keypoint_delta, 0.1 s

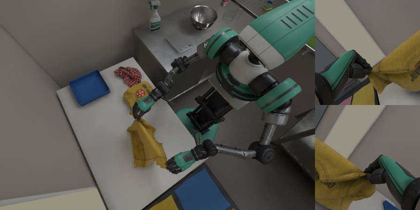R -68 822 310, -44 80 -42, -58 -61 -55, 0, tips 12 42 124, 21 51 126, 1 51 126, -13 47 122, -28 49 109. L 95 823 66, -55 80 -24, 73 60 32, 0, tips 11 -43 124, 21 -48 125, 2 -50 126, -12 -47 122, -27 -49 110. Base. Camera 1916, 5 90 43, 100 -5 0

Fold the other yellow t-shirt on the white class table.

R517515510501501501500501501t507534482i497478490m503489494r500501500l500500500 L516516511500500498500499498t508467483i498518491m503510494r500500500l500500500 B500500500
